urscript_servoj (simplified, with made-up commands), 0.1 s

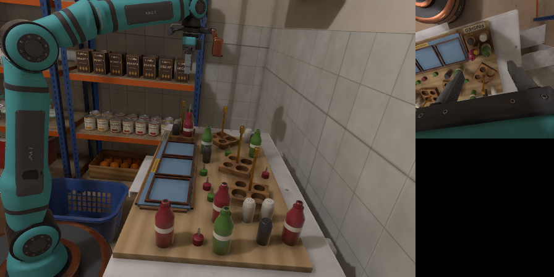R joints -43 3 76 0 101 43, 502 412 305, -1 0 -100, 0 100 0, 83. Camera 603 -657 472, 0 92 -39, 99 4 9
servoj([-0.7498, 0.0463, 1.3312, 0.0052, 1.7664, 0.7511])
rq_move(64)

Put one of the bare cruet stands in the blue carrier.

servoj([-0.6540, 0.1142, 1.2765, -0.0006, 1.7483, 0.6542])
rq_move(156)
